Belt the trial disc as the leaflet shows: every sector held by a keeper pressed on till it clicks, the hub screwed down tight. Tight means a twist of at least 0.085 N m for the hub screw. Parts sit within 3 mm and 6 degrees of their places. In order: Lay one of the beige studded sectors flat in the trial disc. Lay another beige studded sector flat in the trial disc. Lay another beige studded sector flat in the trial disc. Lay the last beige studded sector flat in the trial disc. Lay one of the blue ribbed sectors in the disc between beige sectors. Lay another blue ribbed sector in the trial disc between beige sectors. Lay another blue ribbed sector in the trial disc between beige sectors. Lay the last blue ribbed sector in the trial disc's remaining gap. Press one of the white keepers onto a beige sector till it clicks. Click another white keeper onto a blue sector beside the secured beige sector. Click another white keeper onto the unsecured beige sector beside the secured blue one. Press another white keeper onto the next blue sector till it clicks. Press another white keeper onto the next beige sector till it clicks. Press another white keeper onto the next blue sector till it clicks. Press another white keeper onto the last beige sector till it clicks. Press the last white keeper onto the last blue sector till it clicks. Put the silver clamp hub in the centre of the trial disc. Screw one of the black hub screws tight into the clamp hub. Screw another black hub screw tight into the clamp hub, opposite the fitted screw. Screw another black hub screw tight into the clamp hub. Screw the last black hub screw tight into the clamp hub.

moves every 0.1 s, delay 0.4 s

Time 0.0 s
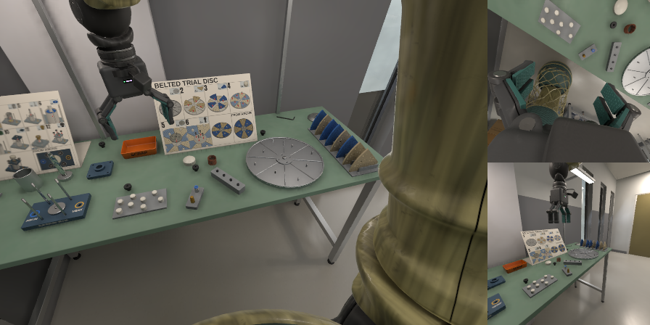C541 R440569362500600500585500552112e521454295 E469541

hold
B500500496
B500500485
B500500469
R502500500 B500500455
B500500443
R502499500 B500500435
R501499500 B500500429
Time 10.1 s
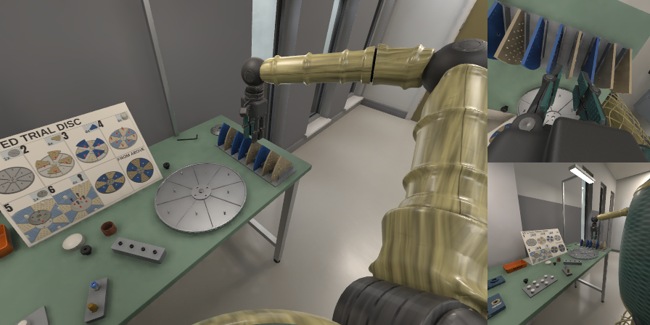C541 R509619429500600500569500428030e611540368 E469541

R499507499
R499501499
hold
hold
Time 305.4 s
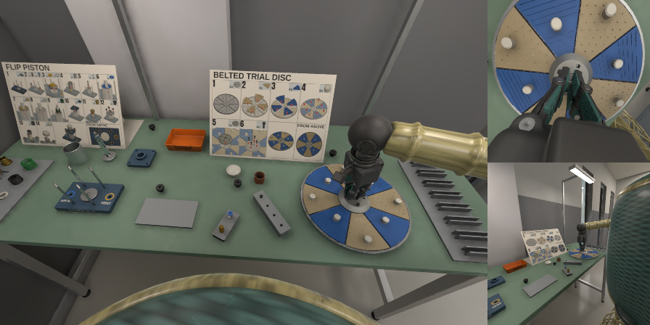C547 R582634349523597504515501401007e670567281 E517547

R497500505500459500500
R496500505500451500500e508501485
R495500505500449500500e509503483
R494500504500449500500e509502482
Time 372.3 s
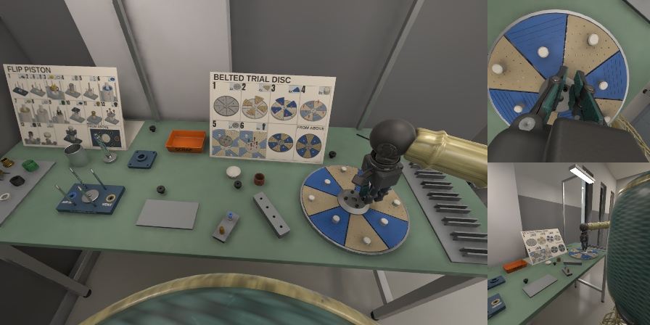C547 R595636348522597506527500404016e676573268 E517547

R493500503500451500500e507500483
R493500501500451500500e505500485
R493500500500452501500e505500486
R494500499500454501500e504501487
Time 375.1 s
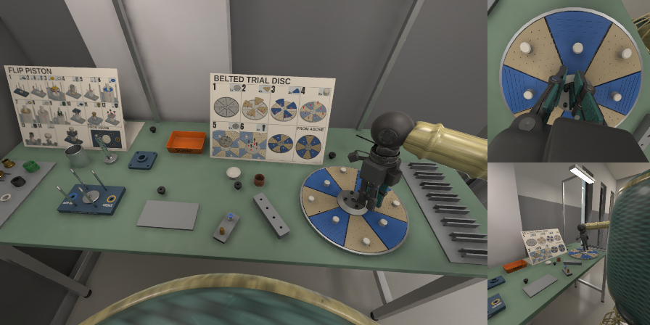C547 R593638344512598481415500447016e674575272 E517547

R498500499500516500500
R496500499500528500500e501503498
R494500499500542499500e503505494
R492500499500551499500e505504490
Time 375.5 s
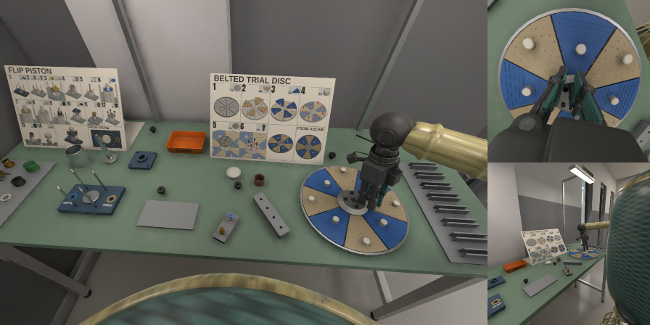C547 R593638344511598481415500447008e674575272 E517547

R492500501500556500500e505501488
R492500502500556500500e505502486
R493500504500555500500e506501484
R493500505500555500500e506502483
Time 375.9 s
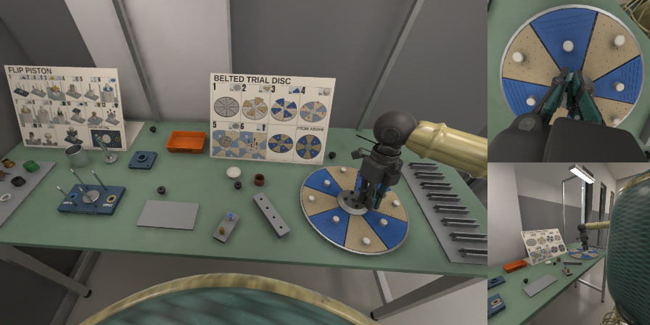C547 R591638343502598478400500492008e675576270 E517547

R495500506500553500500e506500483
R496500507500551500500e506500483
R497500507500551500500e505500484
R499500507500549500500e503500488
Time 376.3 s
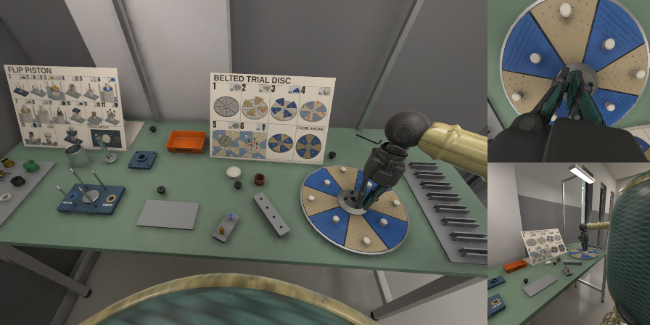C547 R588638344485597484426500567008e678576263 E517547

R500500507500548500500e503498490
R501500507500547500500e503499492
R502500506500547500500e502499495
R503500506500547500500e501499497
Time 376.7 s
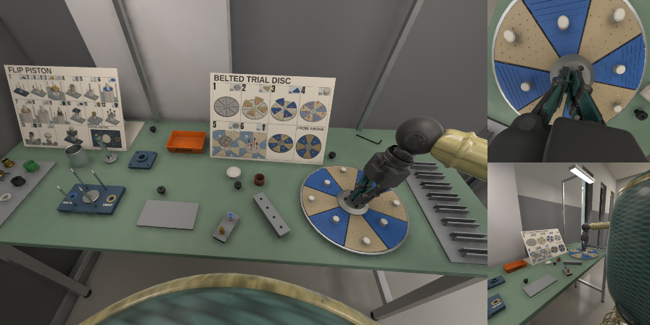C547 R587638347477597499493499600008e680576257 E517547

R504501505499547500500e501499500
R505501504499546500500e500499503
R506501503500546500500e499499505
R506501502500546500500e498500508
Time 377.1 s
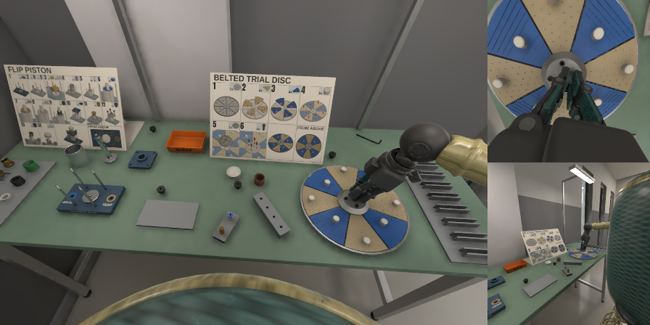C547 R588637350482597514559499580008e680575254 E517547

R506501501500547500500e497500511
R506501500500547500500e497501513
R506501498500547500500e496501514
R506501497500548500500e495501516
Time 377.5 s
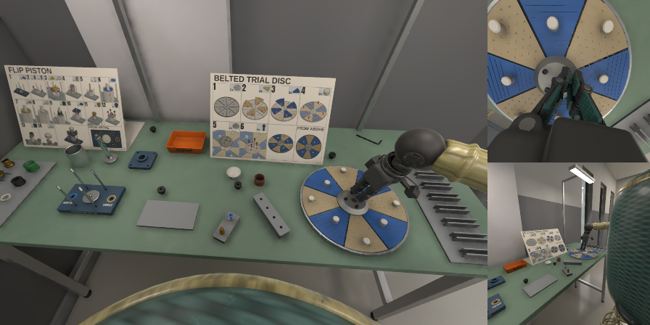C547 R590638351495597522597500525008e680575256 E517547

R506501496500549500500e495501515
R505501495500551500500e494502517
R504501494500550500500e494502516
R502501494500546500500e495502514
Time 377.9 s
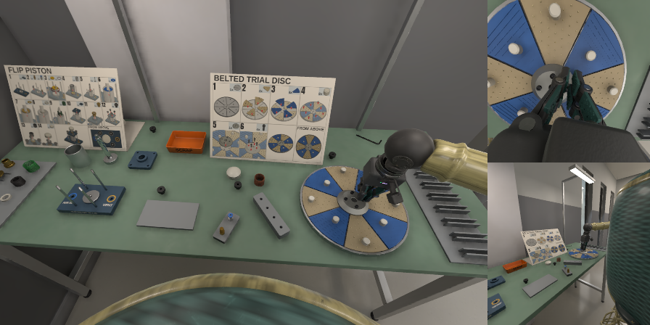C547 R593637351510597521590500456008e678575262 E517547

R501501494500541500500e496503511
R500501495500534500500e497503508
R500501496500529500500e497505506
R500501496500526500500
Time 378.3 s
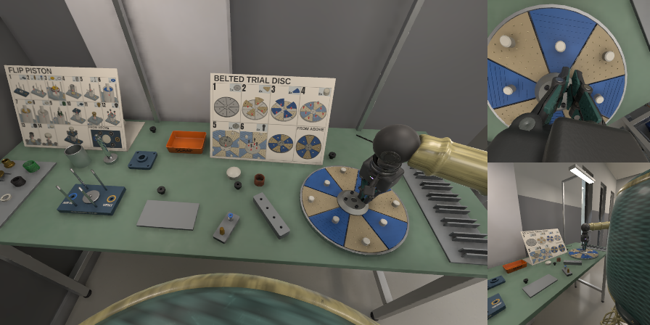C547 R595638349521597509538501407008e676576268 E517547

R500501497500521500500
R499501498500511500500
hold
hold
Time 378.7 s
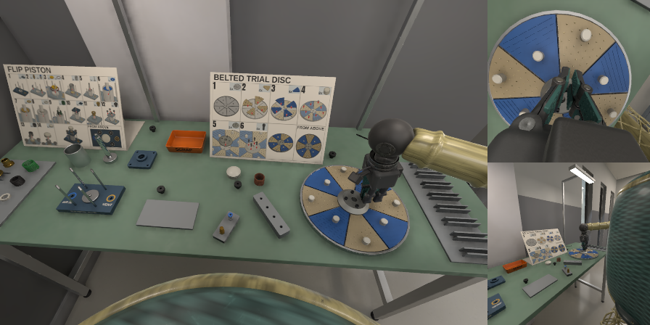C547 R595639347522598499491501400008e675578271 E517547

R499496500499498500515e500503501
R499493500499494501508
R499492500499484503500
R499495499498474505500
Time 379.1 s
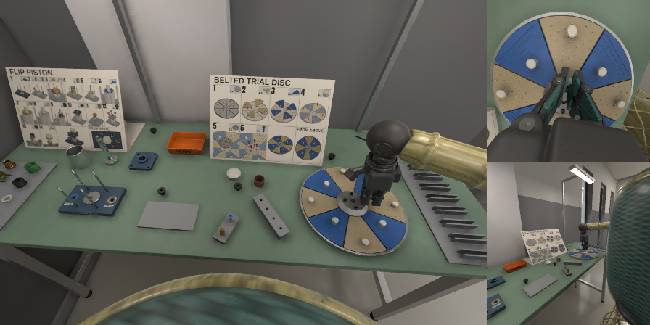C547 R595639346522598496476501403008e674578271 E517547

R499500499497466506500
R499501499497463507500
R499501499497462507500
R499500498497461507500
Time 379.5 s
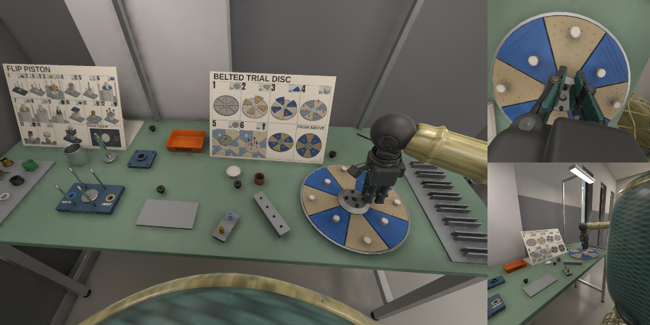C547 R595634346519598498493499400017e675575269 E517547

R498499499497461507500
R498499499497461507500
R499500499497461506500
R499501498496462505500
